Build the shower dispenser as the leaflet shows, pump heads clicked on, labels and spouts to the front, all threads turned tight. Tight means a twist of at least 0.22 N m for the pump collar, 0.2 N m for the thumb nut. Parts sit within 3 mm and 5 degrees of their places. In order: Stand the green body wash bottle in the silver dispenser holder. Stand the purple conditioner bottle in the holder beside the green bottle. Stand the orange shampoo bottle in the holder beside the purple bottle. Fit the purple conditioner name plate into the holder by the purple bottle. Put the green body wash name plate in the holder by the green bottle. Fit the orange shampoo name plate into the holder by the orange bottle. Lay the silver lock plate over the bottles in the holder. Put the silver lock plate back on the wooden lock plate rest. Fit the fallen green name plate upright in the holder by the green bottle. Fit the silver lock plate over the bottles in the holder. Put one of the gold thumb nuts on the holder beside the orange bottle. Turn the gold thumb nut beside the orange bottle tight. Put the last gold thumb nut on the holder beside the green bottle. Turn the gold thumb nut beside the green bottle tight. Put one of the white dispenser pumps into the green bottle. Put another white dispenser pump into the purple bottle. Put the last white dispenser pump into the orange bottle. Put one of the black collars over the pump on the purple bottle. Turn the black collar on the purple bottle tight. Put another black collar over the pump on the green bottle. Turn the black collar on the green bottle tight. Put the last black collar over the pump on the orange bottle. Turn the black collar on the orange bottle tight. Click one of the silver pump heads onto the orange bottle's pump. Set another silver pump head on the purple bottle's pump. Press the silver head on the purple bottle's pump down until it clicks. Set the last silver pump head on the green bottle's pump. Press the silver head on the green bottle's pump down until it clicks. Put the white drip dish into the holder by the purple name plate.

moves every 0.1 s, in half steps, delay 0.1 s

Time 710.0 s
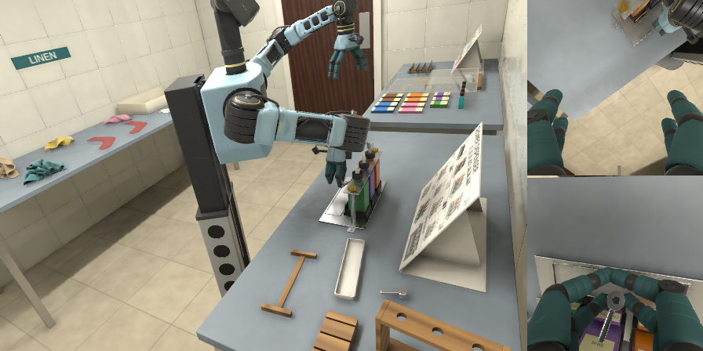C527 R540656517486597482542522588000t519492625i519501621m481515630r481486630e541584453 L568571573500600500407500464112t519566631i519433631m481434631r481566631e510540615

R498496498500504500500t500500501i500499500m500477489r500522489
R498486504502522498500t500494503i500508504m500486494r500514494
R497474512502546496500t500488505i500516507m500496499r500504499
R497464522502576494500t500489504i500516506m500498499r500503499
R496458530502598494500t500506498i500494497m500479491r500521491
R496456534502612496500t500523487i500470481m500463476r500537476
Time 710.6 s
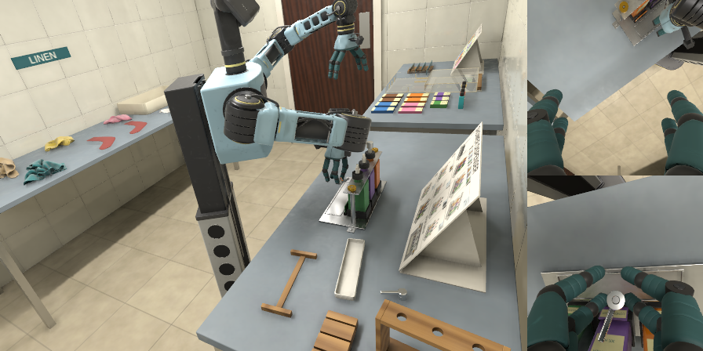C527 R540652519484598487565520573019t519481630i519515628m481517631r481484631e541583452 L568571573500600500407500464112t519566631i519433631m481434631r481566631e510540615

R496454534502618500500t500529482i500462471m500456466r500544465
R498456536500620502500t500518488i500474480e497508490
R498456536500620506500t500512493i500483488m500462474r500538473
R500460536497620510500t500506497i500491495m500469482r500531481
R500462534497620512500t500501500i500499500m500477489r500523488
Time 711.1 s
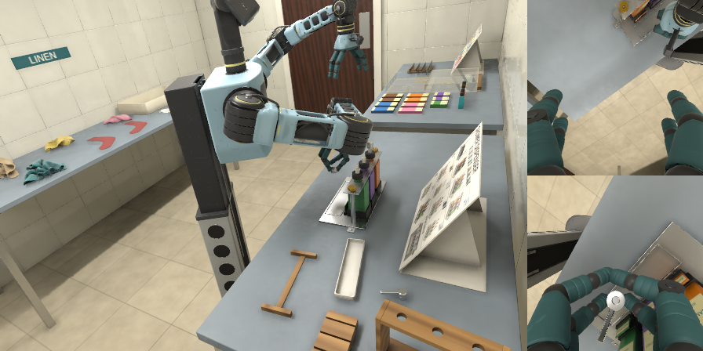C527 R539643527479598503598521503000t519492625i519501621m481516630r481486630e541584450 L568571573500600500407500464112t519566631i519433631m481434631r481566631e510540616

R500462534497618516500t500495503i500507504m500485494r500515494
R500462534497618520500t500489505i500516507m500495499r500505499
R502464534496616524500t500489504i500516506m500498499r500502499
R502466534494614526500t500505498i500494497m500479491r500521490
R504468534494612530500t500523487i500471481m500463476r500537475
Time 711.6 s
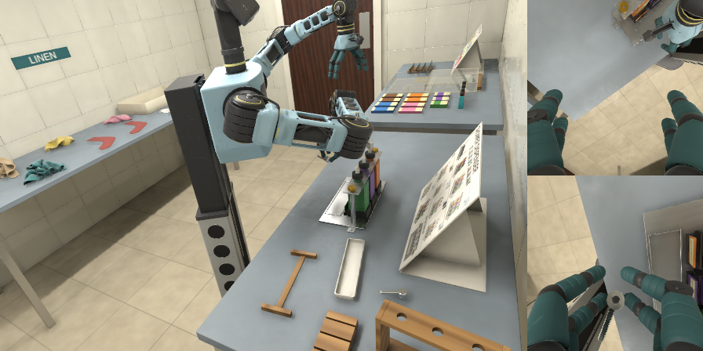C527 R540636535476595519565530430018t519481630i519515628m481517631r481484631e540585449 L568571573500600500407500464112t519566631i519433631m481434631r481566631e510540616

R504470534494612532500t499529482i500462471m500456466r500544465
R504472532494610536500t500518488i500475480r500543466e492520501
R504474532494608538500t500512493i500483488m500462474r500538473
R506474530493604540500t500506497i500491495m500469482r500531482
R506476528493602542500t500501500i500499500m500477489r500523488
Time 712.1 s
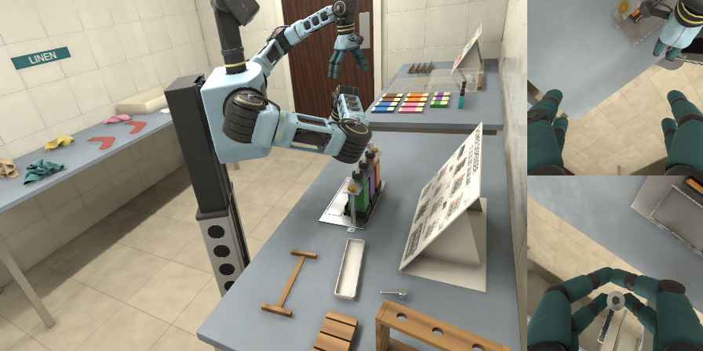C527 R541630543475590534490533406000t519492625i519501621m481516630r481486630e539588449 L568571573500600500407500464112t519566631i519433631m481434631r481566631e510540616

R508478529495600546500t500495503i500507504m500485494r500515494
R508480529495598548500t500489505i500515507m500495499r500505499 L498502498500498500500t500494500i500507500m500507500r500494500
R508480527495596550500t500489504i500516506m500498499r500502499 L500516498500484506500t500488500i500513500m500513500r500488500
R508482527493594552500t500505498i500494497m500479491r500521490 L502534498497470512500t500488500i500513500m500512500r500488500
R510484525495592554500t500522488i500471481m500463476r500537476 L502548498497456518500t500489500i500512500m500512500r500489500
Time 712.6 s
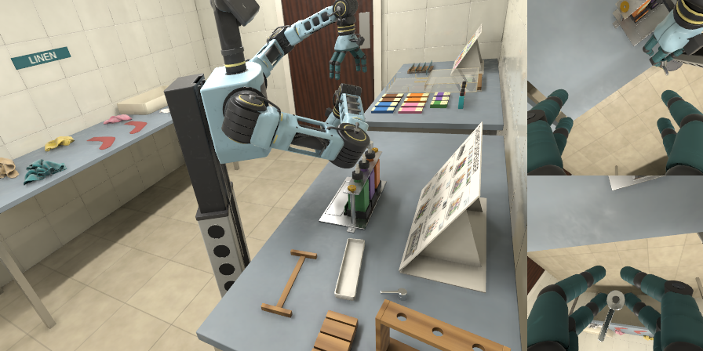C527 R543626549475584548425514436017t519481630i519515628m481517631r481484631e538591449 L568573573498600500409499460099t519557631i519442631m481443631r481558631e510541615

R510486525494590556500t500529482i500462471m500456466r500544465 L504556498495450520500t500489500i500512500m500512500r500489500
R510486525496586556500t500518488i500475480r500543466 L504558498493446520500t500489500i500512500m500512500r500489500
R511488523496584558500t500512493i500483488m500462474r500538473 L504560498491444519500t500489500i500512500m500512500r500489500
R511488521496582560500t500506497i500491495m500469482r500531481e484526507 L502560498489444517500t500489500i500512500m500512500r500489500
R511490521496578562500t500501500i500499500m500477489r500523488e481528509 L502560500489444517500t500489500i500512500m500512500r500489500
